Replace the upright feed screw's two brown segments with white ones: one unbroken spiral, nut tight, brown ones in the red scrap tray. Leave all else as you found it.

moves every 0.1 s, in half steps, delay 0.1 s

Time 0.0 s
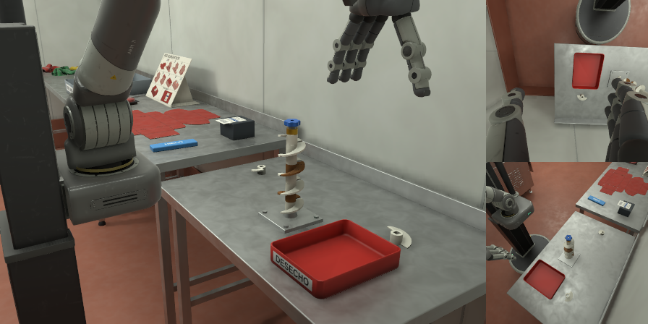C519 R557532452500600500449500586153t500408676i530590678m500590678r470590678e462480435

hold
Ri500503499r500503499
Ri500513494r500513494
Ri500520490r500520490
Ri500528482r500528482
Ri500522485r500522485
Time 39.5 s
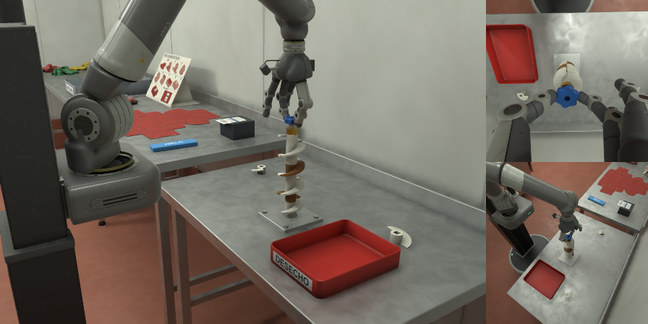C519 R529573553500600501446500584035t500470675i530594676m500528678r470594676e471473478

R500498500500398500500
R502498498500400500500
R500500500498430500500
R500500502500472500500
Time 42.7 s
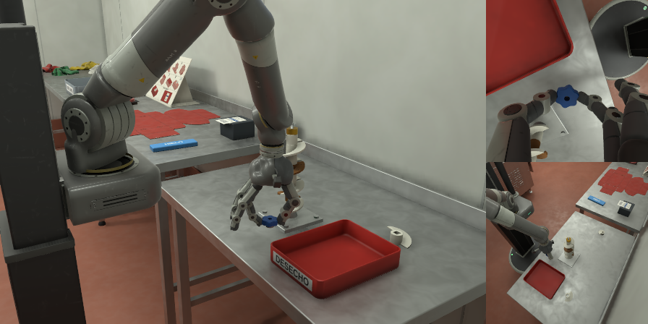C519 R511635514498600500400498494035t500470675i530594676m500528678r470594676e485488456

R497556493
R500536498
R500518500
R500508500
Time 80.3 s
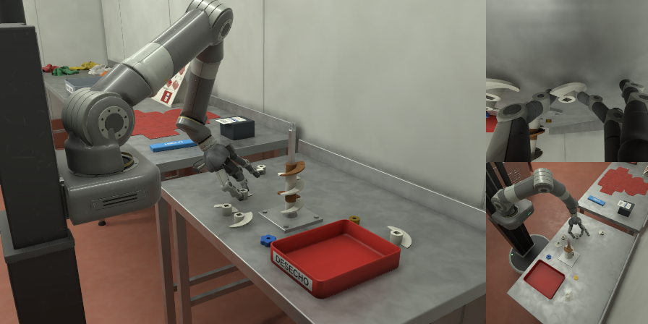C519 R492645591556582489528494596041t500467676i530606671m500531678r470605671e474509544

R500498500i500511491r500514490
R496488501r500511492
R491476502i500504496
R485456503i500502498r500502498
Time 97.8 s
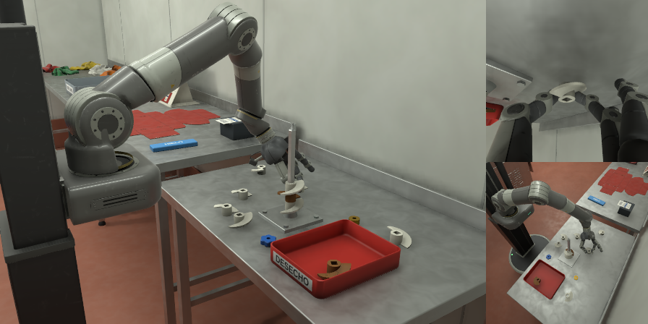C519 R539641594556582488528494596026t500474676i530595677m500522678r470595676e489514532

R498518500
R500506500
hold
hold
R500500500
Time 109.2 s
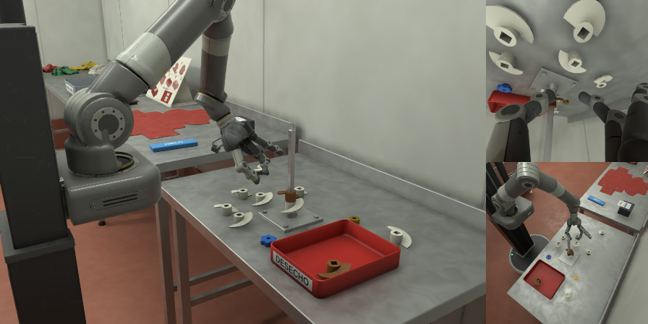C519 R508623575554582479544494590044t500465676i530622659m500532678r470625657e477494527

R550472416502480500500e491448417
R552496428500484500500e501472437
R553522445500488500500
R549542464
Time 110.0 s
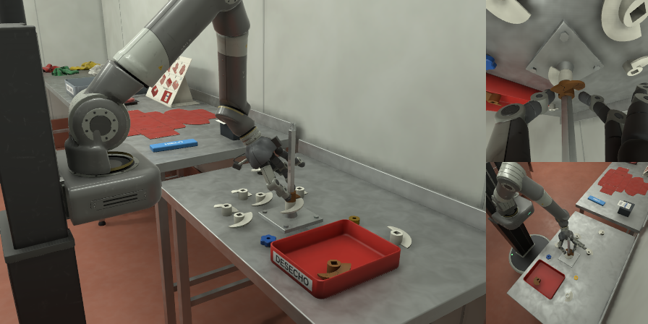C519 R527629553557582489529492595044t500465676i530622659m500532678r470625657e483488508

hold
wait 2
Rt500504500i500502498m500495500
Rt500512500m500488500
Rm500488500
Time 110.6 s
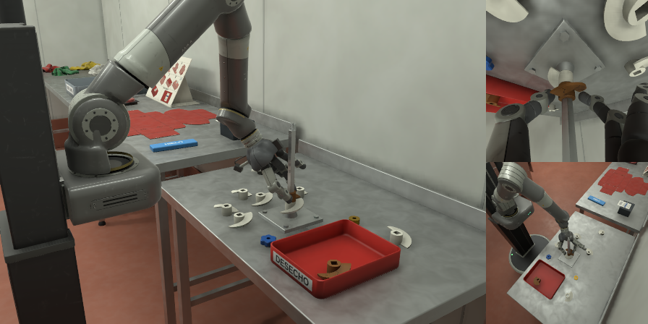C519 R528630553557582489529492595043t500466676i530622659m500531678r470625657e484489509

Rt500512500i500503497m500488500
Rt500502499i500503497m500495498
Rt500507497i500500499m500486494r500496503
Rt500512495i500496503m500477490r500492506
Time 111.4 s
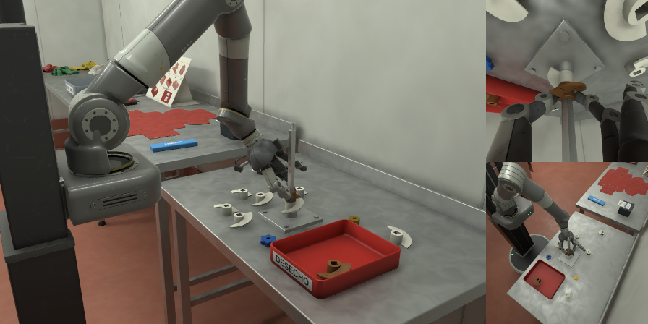C519 R528629553557582489529492595026t500474676i530610669m500522678r470617663e484489509

R500450500i500498501r500492505
R500430500r500492505
R500418500r500492505
R500414500r500492505e450452460
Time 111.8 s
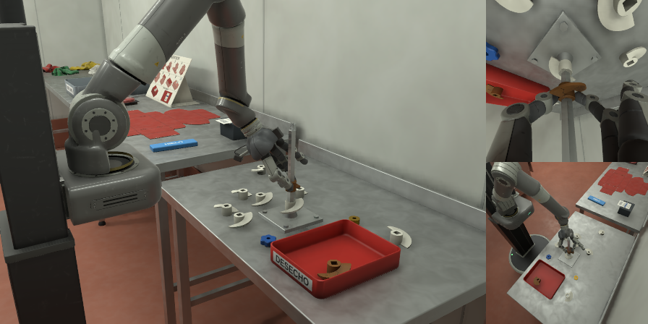C519 R528619553557581489529492595026t500474676i530606672m500523678r470607670e477482505

R500412500
R500412500
R500410500
R502412500
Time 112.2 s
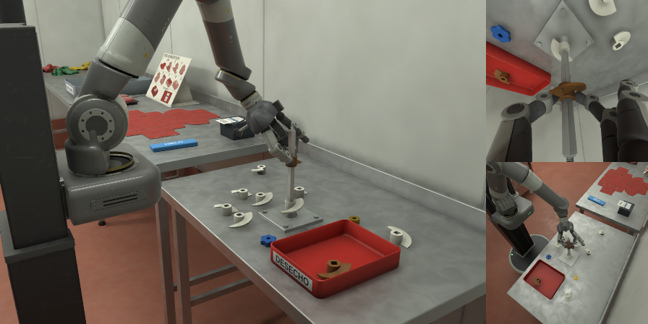C519 R528599553557581490529492595026t500474676i530603673m500523678r470600675e465472497

R500412500
R500412500
R500416500
R500426500
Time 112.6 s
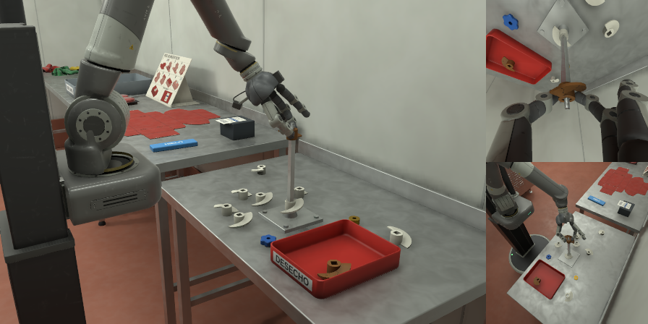C519 R528579553557581490529492595026t500474676i530603673m500523678r470599675e450464491

R502446500
R502468500
R502486500
R500496500
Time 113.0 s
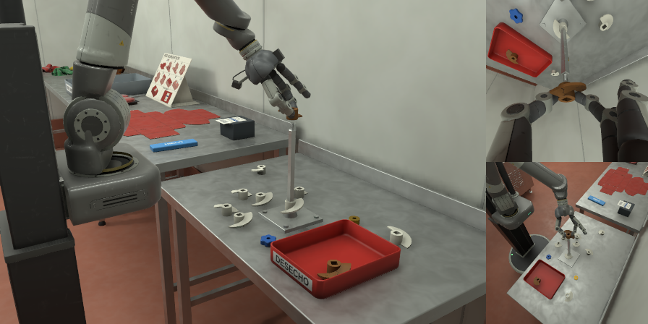C519 R528567553557582490529492595026t500474676i530603673m500523678r470599675e441462489

hold
hold
R502496490500502500500
R506492477500506500500
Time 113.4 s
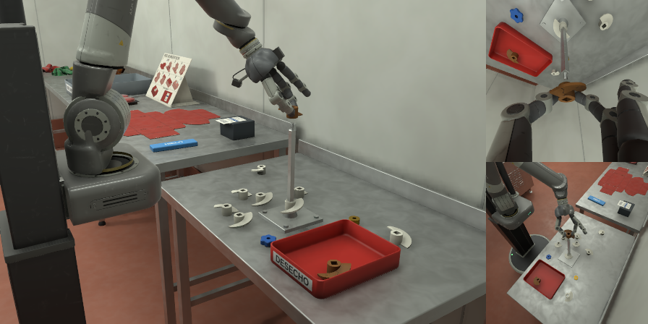C519 R528566553557582489529492595026t500474676i530603673m500523678r470599675e441461489

R512488455500512500500
R516492436500518500500
R519510418500524500500
R522532413500528500500
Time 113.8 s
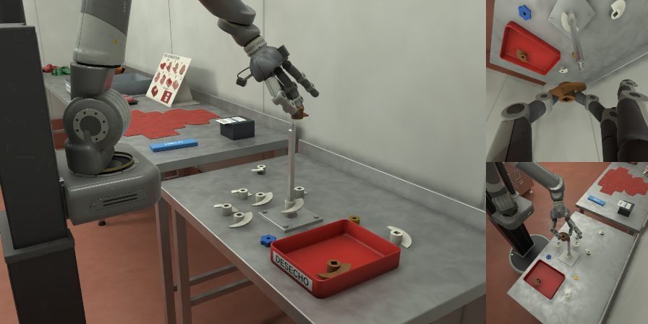C519 R531565542555582483539492592026t500474676i530603673m500523678r470599675e437460487

R523556421498528500500e544508492
R519574432498526500500e564514494
R515584440500526500500e572520497
R512586443500524500500
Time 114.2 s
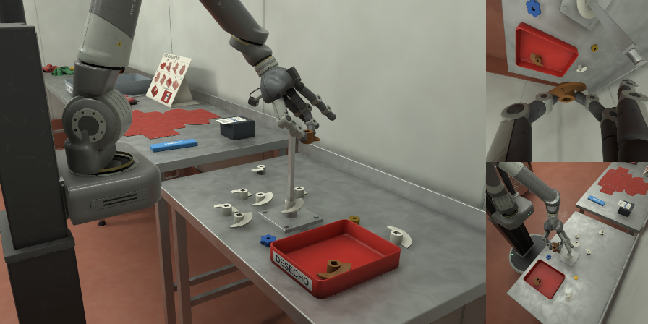C519 R535579524551582472558492581026t500474676i530603673m500523678r470599675e445462486

R512588443500524500500
R514586444500524500500
R515586442498524500500
R515586442498522500500
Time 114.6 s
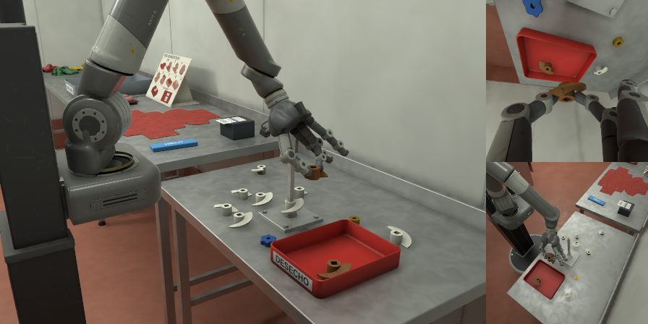C519 R538598511544582462572493569026t500474676i530603673m500523678r470599675e462468486

R514584444500522500500
R514584444500522500500e571550493
R514586446500522500500
R513586450500520500500
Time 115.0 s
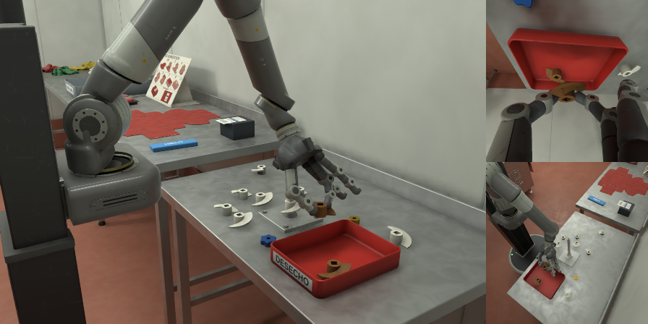C519 R541618498536581455584493555026t500474676i530603673m500523678r470599675e478479486

R511582463500514500500
R507578475500510500500
R503568486
R501554494500502498500e535540500
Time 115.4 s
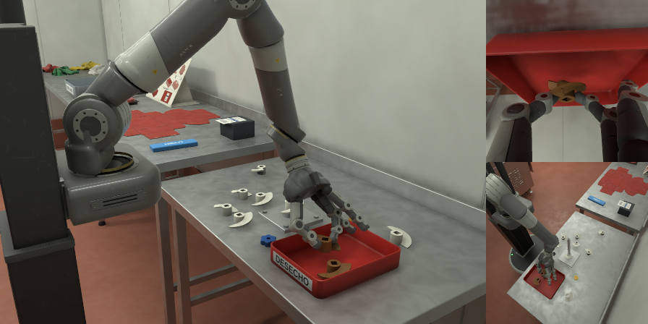C519 R543636490530581450589494545026t500474676i530603673m500523678r470599675e492492487

R498534500e521526498
R498520500e510514502
R500508500
hold
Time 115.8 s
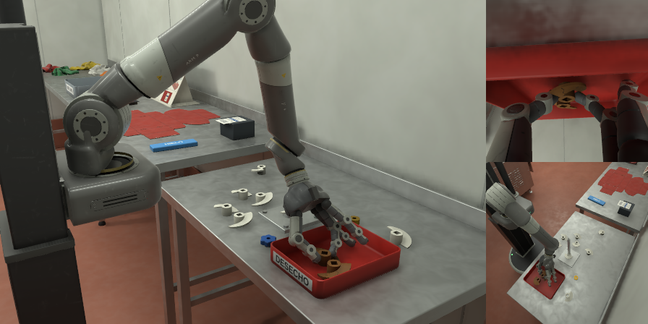C519 R543643490531581450589493544026t500474676i530603673m500523678r470599675e497499488

hold
Rt500512496i500504498m500482494
Rt500504499i500501499m500494498
Rt500499500i500499500m500501500
Rt500498500i500499501m500502500
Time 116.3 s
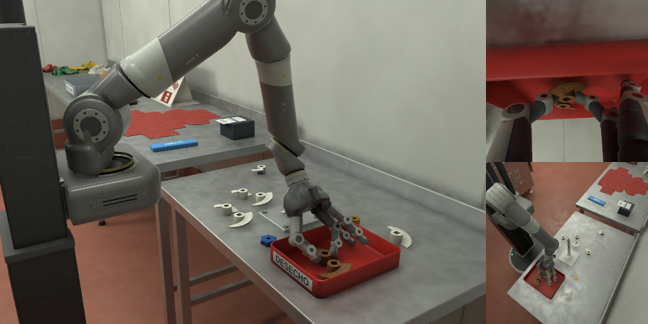C519 R543643490531581451589493545026t500474676i530605672m500523678r470599675e497499488

Rt500497500m500503500
Rt500496500m500503500
Rt500492500i500510494m500508500r500512492
Rt500495500i500511492m500506500r500519488
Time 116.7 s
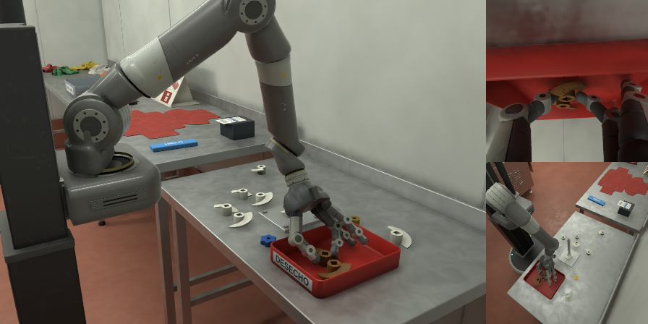C519 R543643490531581451589493545033t500471676i530604673m500527678r470599675e497499488

Rr500519487
Ri500512491r500514490
Ri500511491
R497490504
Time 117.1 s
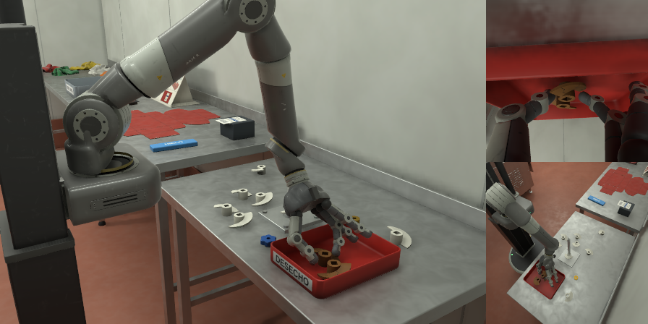C519 R543643490531581451589493545044t500466676i530616665m500532678r470617663e497499488

R496478509i500504496r500505496
R493458517i500504496r500504496
R494440521502498500500
R510430520502492500500
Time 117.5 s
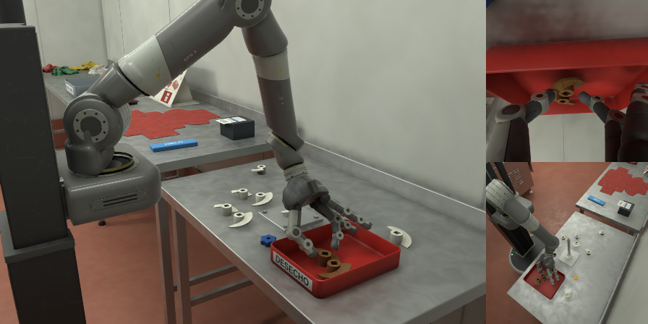C519 R543638492531581451589493545044t500466676i530621661m500532678r470622659e494495488

R532430516500488502500
R559438511498480502500
R580448509500472500500e486484479
R587454516500470500500e494492479
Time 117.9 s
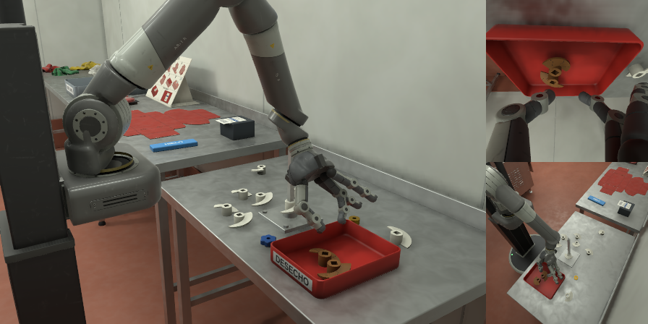C519 R550623496536582454584493554044t500466676i530621661m500532678r470624657e486486486

R584458530500466500500e498496487
R574462550500464498500e501500496
R563468569500466498500
R546476584500468498500
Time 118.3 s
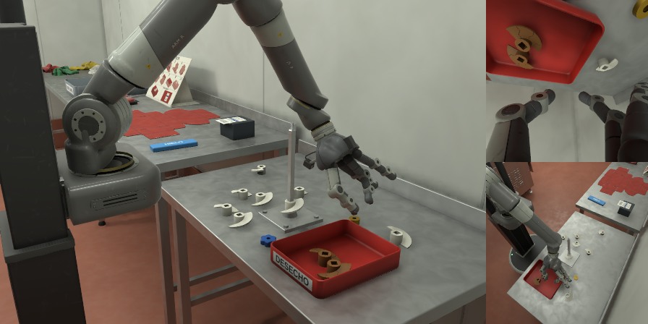C519 R568613503546582465568494573044t500466676i530621661m500532678r470624657e486485483

R529486595500470498500
R512492600500474498500
R503496602502478500500
R497500603502478500500e513518529
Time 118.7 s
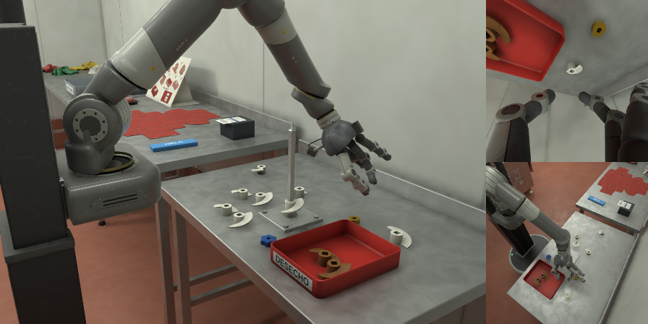C519 R575610524553582476549493587044t500466676i530621661m500532678r470624657e487487488

R494502601500478498500e513518531
R489502602500478498500e508516534
R483506601502476500500
R476510599502474500500
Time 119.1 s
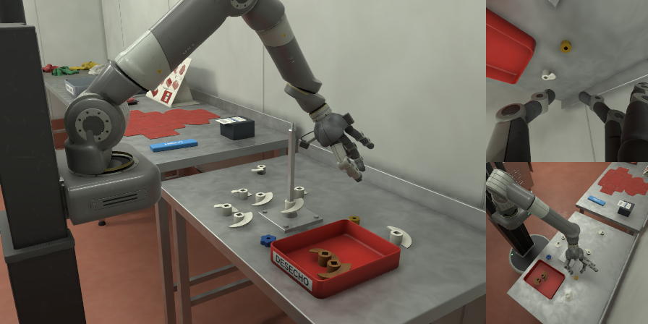C519 R574610547556582485534493594044t500466676i530621661m500532678r470624657e490491496

R470510596500472500500
R463512593500470498500
R457514590502470498500e502512525
R451518587502470500500e504514521
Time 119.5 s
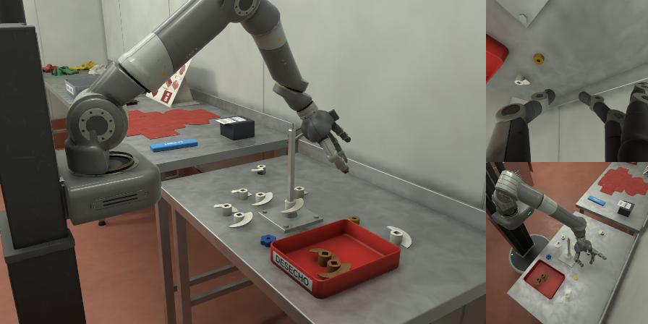C519 R568612569558582498513493599044t500466676i530621661m500532678r470624657e490494504

R446522582500468500500e502512525
R440522581500466500500
R437524576502468500500
R436524574502468500500
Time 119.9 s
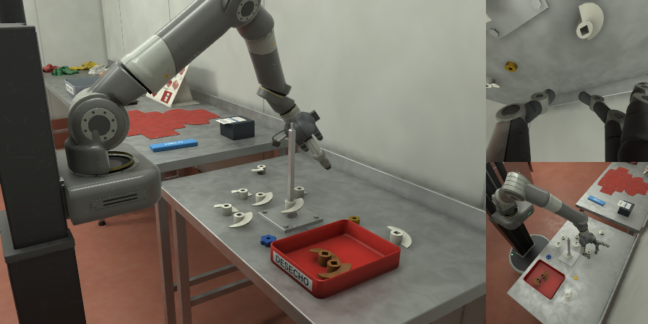C519 R555617588557582512489493599044t500466676i530621661m500532678r470624657e490497510

R436524574500466500500
R436524574500466500500e504520523
R436524574502468500500
R438524574502468502500
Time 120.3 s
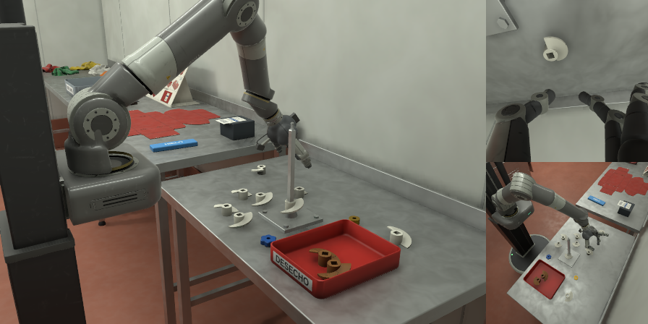C519 R541623605552582526464493593044t500466676i530621661m500532678r470624657e490500516

R435524575500466502500
R435526575500466500500
R438524574502468500500
R438524574502468500500e502532531
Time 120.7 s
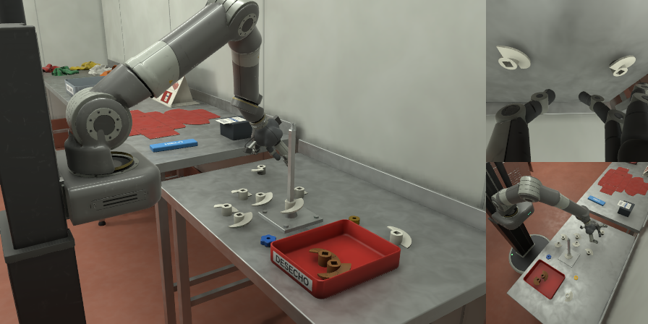C519 R526628623543582538442493581044t500466676i530621661m500532678r470624657e489505524

R438522572502468500500e502536531
R448520564502472500500
R455516555502476500500
R469512537500482500500
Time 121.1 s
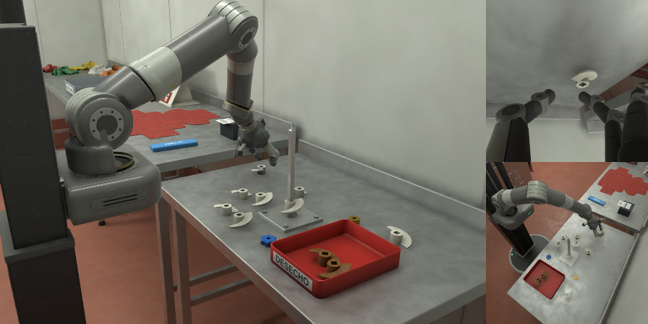C519 R513633639533582547425493565044t500466676i530621661m500532678r470624657e489512531

R482506521500490500500
R492502509
hold
hold
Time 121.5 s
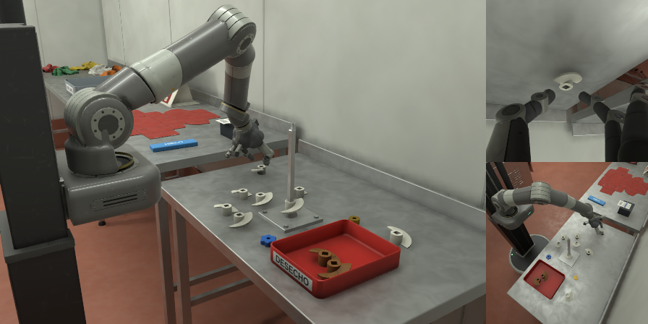C519 R507635645529582550419493558044t500466676i530621661m500532678r470624657e488515534

R504508503
R504518509
R508532514
R509538516
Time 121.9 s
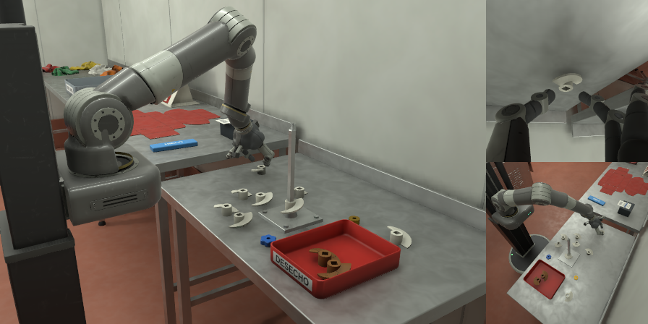C519 R508637645529582550419493558044t500466676i530621661m500532678r470624657e488517535

R508532512
R504520509
R504508503
R500504500
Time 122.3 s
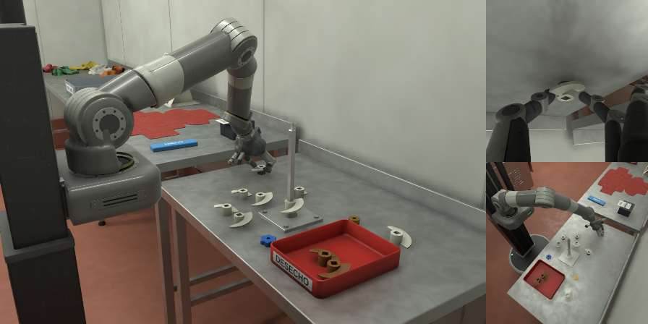C519 R510644648529582550419493558044t500466676i530621661m500532678r470624657e489523539

hold
hold
Rt500504500i500504496m500495500
Rt500512500m500487500
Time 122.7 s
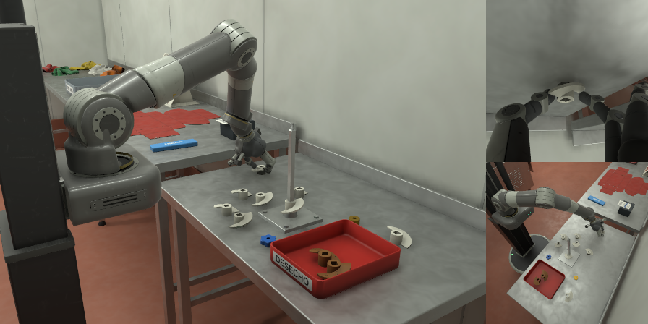C519 R510645648529582550419493558044t500466676i530621661m500532678r470624657e489524539

Rt500512500
Rt500512500m500488500
Rt500502499i500504496m500495498r500499501
Rt500507496i500501499m500485493r500495505
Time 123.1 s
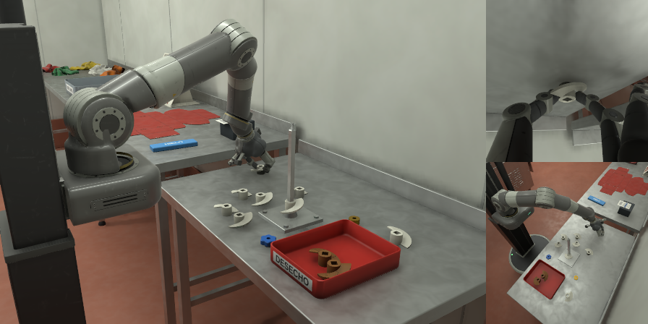C519 R510644648529582550419493558028t500474677i530620661m500525680r470624657e489524539

Rt500512494i500497502m500476489r500493506
Rt500515494i500494505r500493506
R500498498t500517494i500494505m500478491r500492506
R500488498i500496503r500492506
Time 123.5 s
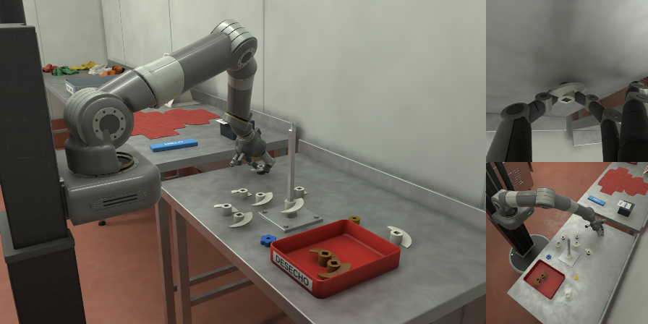C519 R510645648529582550419493558026t500473676i530613667m500522677r470618663e489524539

R500472498i500496502r500492506
R501450494500502500500i500497502r500492505e499468482
R503430486500506500500i500498501r500492505
R506420469500512502500i500495503
